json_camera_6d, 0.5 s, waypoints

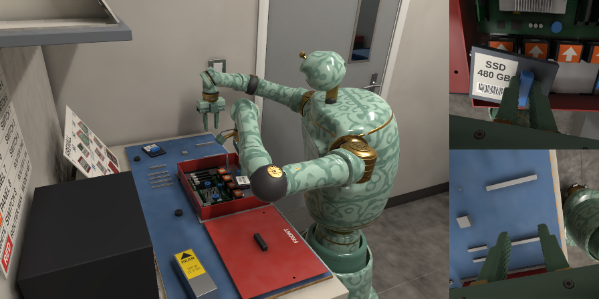R -58 -99 1435, -1 88 47, 93 -17 33, 35. L 61 71 1132, -1 89 46, -19 -45 87, 13. Base. Camera 703, 1 -89 -46
{"right": {"position": [-0.058, -0.099, 1.435], "rotation": [-0.367, -0.436, 0.822, 0.930, -0.166, 0.327], "gripper": 0.035}, "left": {"position": [0.061, 0.071, 1.132], "rotation": [-0.982, 0.075, -0.174, -0.189, -0.453, 0.871], "gripper": 0.013}, "base": [0.000, 0.000, 0.000]}

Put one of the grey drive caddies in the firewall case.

{"right": {"position": [-0.058, -0.099, 1.435], "rotation": [-0.366, -0.436, 0.822, 0.930, -0.165, 0.327], "gripper": 0.035}, "left": {"position": [0.086, 0.119, 1.162], "rotation": [-0.933, 0.164, -0.321, -0.361, -0.426, 0.829], "gripper": 0.000}, "base": [0.000, 0.000, 0.000]}
